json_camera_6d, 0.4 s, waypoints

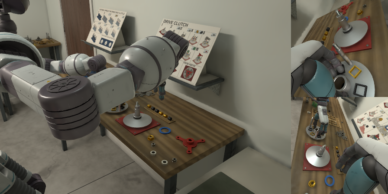R 61 -22 1049, 0 91 42, -13 -42 90, 54, tips 22 21 153, 34 95 155, 9 95 154. L -182 29 1482, 0 91 42, -92 -16 35, 48, tips 22 -24 153, 34 -92 154, 9 -92 154. Base. Camera 702, 0 -91 -42
{"right": {"position": [0.061, -0.022, 1.049], "rotation": [-0.992, 0.056, -0.112, -0.126, -0.421, 0.898], "gripper": 0.054, "thumb": [0.022, 0.021, 0.153], "index": [0.034, 0.095, 0.155], "middle": [0.009, 0.095, 0.154]}, "left": {"position": [-0.182, 0.029, 1.482], "rotation": [-0.387, 0.392, -0.834, -0.922, -0.163, 0.351], "gripper": 0.048, "thumb": [0.022, -0.024, 0.153], "index": [0.034, -0.092, 0.154], "middle": [0.009, -0.092, 0.154]}, "base": [0.000, 0.000, 0.000]}

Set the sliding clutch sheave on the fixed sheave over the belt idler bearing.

{"right": {"position": [0.061, -0.022, 1.049], "rotation": [-0.992, 0.056, -0.112, -0.126, -0.421, 0.898], "gripper": 0.055, "thumb": [0.022, 0.021, 0.153], "index": [0.033, 0.095, 0.155], "middle": [0.008, 0.095, 0.154]}, "left": {"position": [-0.182, 0.029, 1.482], "rotation": [-0.387, 0.393, -0.834, -0.922, -0.162, 0.352], "gripper": 0.039, "thumb": [0.022, -0.028, 0.153], "index": [0.034, -0.088, 0.154], "middle": [0.009, -0.087, 0.154]}, "base": [0.000, 0.000, 0.000]}
